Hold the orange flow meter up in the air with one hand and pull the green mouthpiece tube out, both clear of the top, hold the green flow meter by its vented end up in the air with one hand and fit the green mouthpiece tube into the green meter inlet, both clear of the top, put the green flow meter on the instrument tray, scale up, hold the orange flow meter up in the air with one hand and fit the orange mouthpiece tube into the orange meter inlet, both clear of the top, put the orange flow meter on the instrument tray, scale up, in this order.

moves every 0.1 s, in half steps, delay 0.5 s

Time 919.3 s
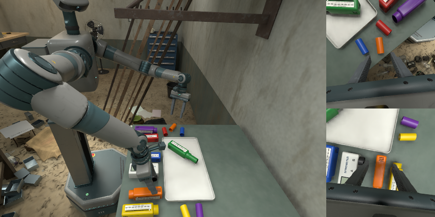C533 R496668355526597502508500400072e429537330 L530669485487597478413500550062e471607553

R517576502 L488576482
R520580503 L486582483
R518570504499500498500 L487572484
R514556504 L489556488
R508536502 L492536493
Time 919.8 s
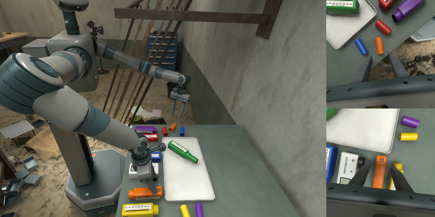C533 R497672355526597503509500400062e430543328 L529673485487597478414500550052e470609551

R504522503 L494522497
hold
hold
hold
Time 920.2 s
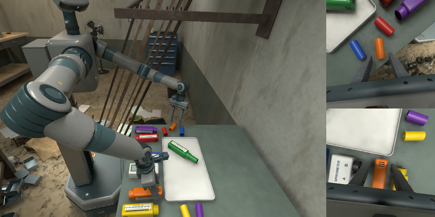C533 R500684355525597503509501400062e432557327 L527685482486597478414499550052e468614547

hold
R498498501500500500460 L496498502499500498460
R496498502500500500460 L496498502499500498460
R496498502500500500460 L496498502500500500460
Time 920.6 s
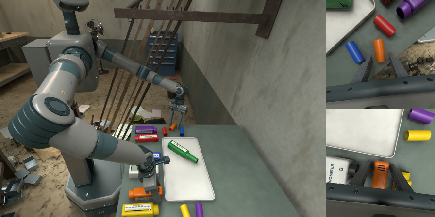C533 R501688356526597503509500400062e432561327 L527689481487597478414499550052e467615546

R496498502499500498490 L498498501500500500490
R498498501500500500490 L498496501500500500490
R498498501500500500490 L498496501500500500490
hold
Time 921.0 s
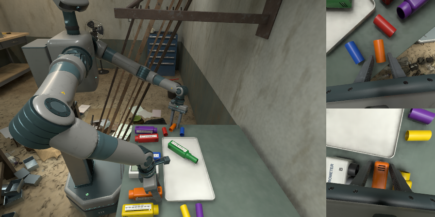C533 R501689356526597503509500400039e432561327 L527689481487597478414500550029e467615547

L496498502
hold
hold
hold
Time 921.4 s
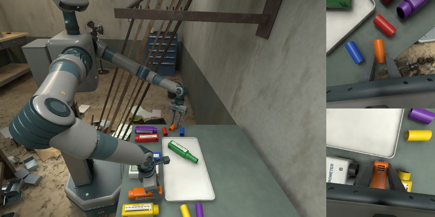C533 R501689356526597502509500400039e432561327 L527689481487597478414500550029e467615547

hold
R496486502 L498484501
R496470502 L498466501e503494501
R496444502 L498436501498498501500
R497418504 L496416502496494502500
R502398508499504498500 L496406500495486503500
R510392518501508497500 L497410499491476505500
R523402538502512495500 L496426497489466506500
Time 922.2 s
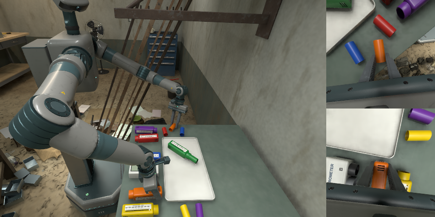C533 R501687356526597502509500400039e432560327 L527688481487597478414500550029e468615547

R536420558503516494500 L494440494487458509500
R552440579505518493500 L488454491485454510500
R563456595504520491500 L482464487483452511500
R571464605504520491500 L473474483483452511500e471544527
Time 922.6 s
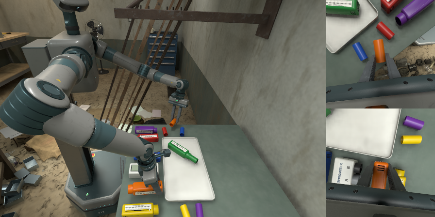C533 R502674356527596502507500400039e431548328 L527675481488596475411500545029e469612552

R573468608504522491500 L468478483482450510500
R575468609506522490500 L464482481482450510500
R574468610506522490500 L463482482484450509500
R574468610503520489500 L462482480485452510500
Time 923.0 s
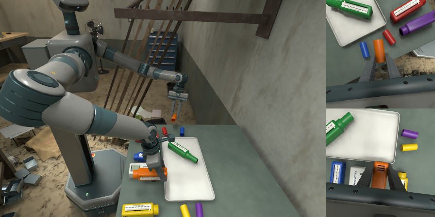C533 R509663367530595501498502400039e431550328 L526666479490593465402498522029e468614557

R575470612503520489500 L462482480483452511500
R576470611503522489500e595644587 L462484480483452511500
R576470611504522491500 L462484480482452510500
R575468612504522491500 L463482482484452509500
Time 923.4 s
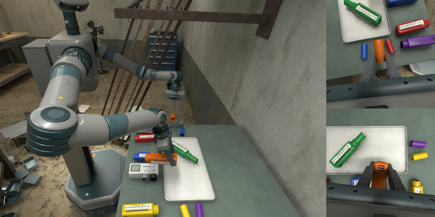C533 R521658384535594500486505401039e436576329 L521663476497589455400494495029e462622562

R575468612504520491500 L463482482483452511500
R572468611504520491500 L467482481483450511500e455552493
R574468610503520489500 L474484482483450511500e456550485
R572468611503520489500 L489484481484450509500e463546477
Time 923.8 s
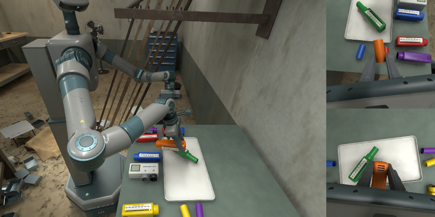C533 R534654401539592498475508404039e450600341 L515661472505585448406487470029e455630566

R569470610504520491500e592520614 L505486479484452509500e470536471
R558474603504520491500e582492592 L519486481484454509500e479528466
R543478588504518491500e569472569 L526488481486458508500e484522463
R525484566503514494500e549474548 L525490487489466506500
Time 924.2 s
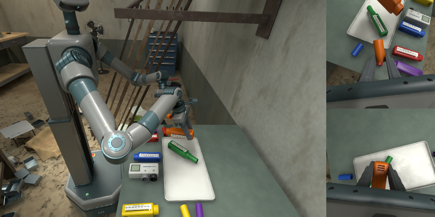C533 R546650419543590495465512407039e466612358 L510659470515581443418478447029e448638566

R509488545 L518492490493474504500
R501494527501504497500 L511494494
R498496513501502497500 L504496498
hold
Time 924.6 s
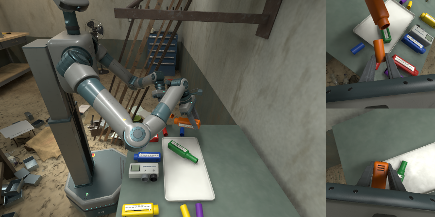C533 R557646436547588491454516412039e479613374 L513657466527577442437468429029e444644561

hold
hold
L504494498499498503500
L508490493499496503500
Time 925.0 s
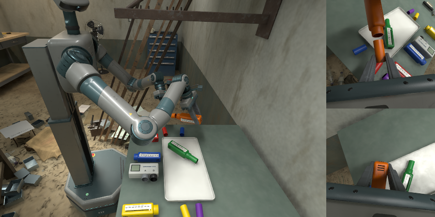C533 R558645441548587491452517414039e483612378 L515656465531576443444465425029e443645558

L510488493
L510490493501498502500
L507494496502500504500
L505496497505502504500
L503494501507504510500
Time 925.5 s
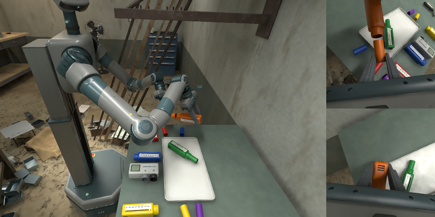C533 R558645441548587491452518414039e483612378 L516656465531576443445465424029e443645557

L501492502509506513500
L501490502510508515500
L503488501509506513500
L504490500507504508500
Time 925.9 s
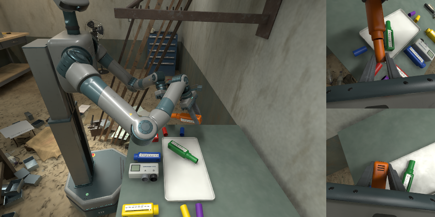C533 R558645441548587491452518414039e483612378 L517655463530577443446464423029e446643555

L503492501
L502492499
L500494500500500500500
hold
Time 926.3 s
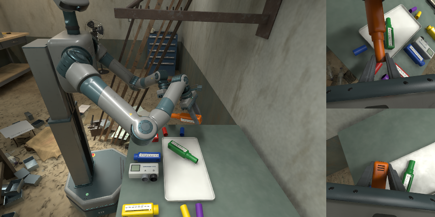C533 R558645441548587491452518414039e483612378 L518654463523581446446464423029e451638553

L500496500
hold
hold
L505494497
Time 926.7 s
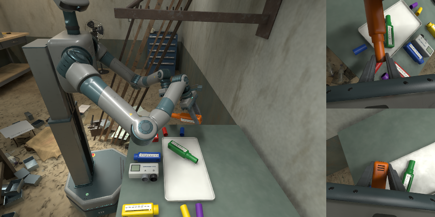C533 R558645441548587491452518414039e483612378 L519653463519583448446465423029e453636552

L511494494
L516492491
L520492487
L521490489
L521490489
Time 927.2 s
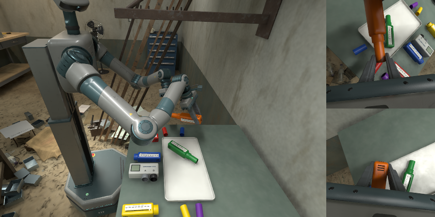C533 R558645441548587491452518414039e483612378 L519653463519583448446465423029e453635552

L518490490
hold
hold
hold
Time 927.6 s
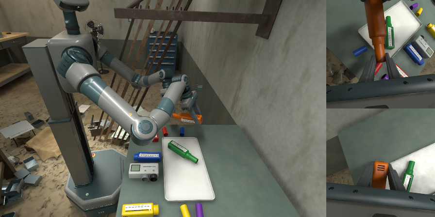C533 R559645440549586490452518414039e483612378 L521653462518584449447465423029e455634550

L500494500
L493496504
L488498507
L484498509
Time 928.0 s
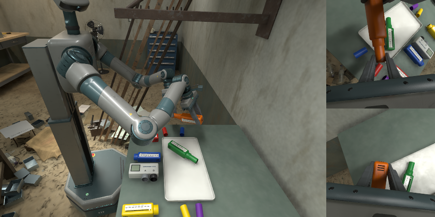C533 R559645440549586490452518414039e483612378 L523653461518584449446465423029e456633550

hold
L491498505
hold
hold
R500496500499500498535 L495498503
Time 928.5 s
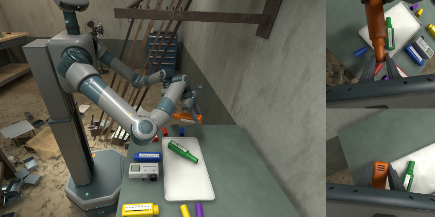C533 R558645441548587491452518414039e483612378 L521653462519583448447465423029e455634551

hold
hold
hold
R496498502502500499500 L498498501497500499500
R496498502504500498500 L498498501494502501500
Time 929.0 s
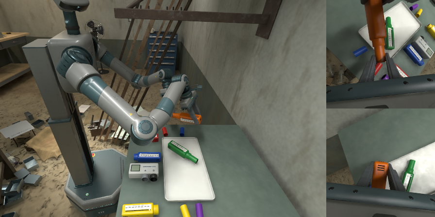C533 R557645441548587491452518414039e483612378 L521653462519583448447465423029e454634551

R496498502511498494500 L498496501488502507500
R496498505518496490500 L497496499481504511500
R496496505526494486500 L497496499472506515500
R497494506533492482500 L497496499467508518500
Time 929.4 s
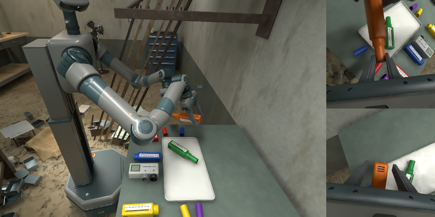C533 R558645441548587491452518414074e483612378 L520653462519583448446465423029e454635551

R498496505537490480500 L497494499463508520500e485518497
R498494505539490476500 L497494499461508521500
R498494505539490476500 L496496497460508522500
R497494504541490475500 L497496499460508522500
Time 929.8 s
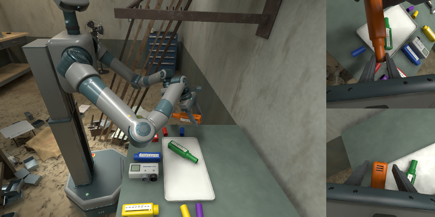C533 R558645441552586499454526415074e479613374 L521653462514579441447455428029e453636552

R497492506541490475500 L497494499460508522500
R497492506541490475500 L496494500460510522500
R497492504538490477500 L496496500461510521500
R497494504535490476500 L496496500465508519500
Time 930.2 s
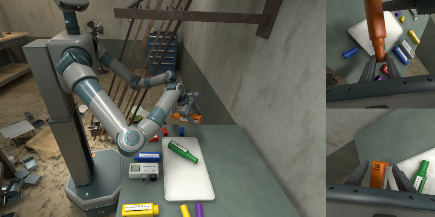C533 R558645442562576521464551422074e468616363 L520653461500564423451433444029e450639552

R496494502530492479500e450506470 L498496501470506516500
R496494502524494485500 L496496502479504511500
L496496502486504508500
L496496502493502504500
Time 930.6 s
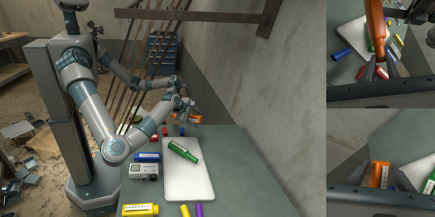C533 R558645443568563538474569432074e456618355 L520652461490548413457419460029e449640550

R497496504503500496500
hold
R496498502502500499460
R496496502500500500460
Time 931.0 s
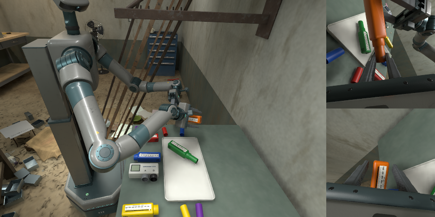C533 R558644443572550548483580442074e449618350 L520652461484535407463411473029e449640548

R498498501500500500460
R498498501500500500490
R496498502500500500490
R496496502500500500490
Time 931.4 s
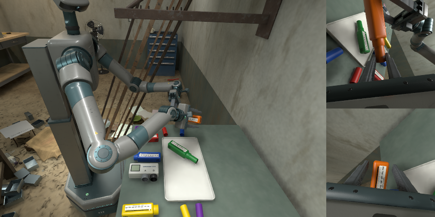C533 R558644443572549549484581443047e449619350 L520652461484533407463410474029e450640548

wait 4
L498498501500500500527
hold
hold
hold
R498498501
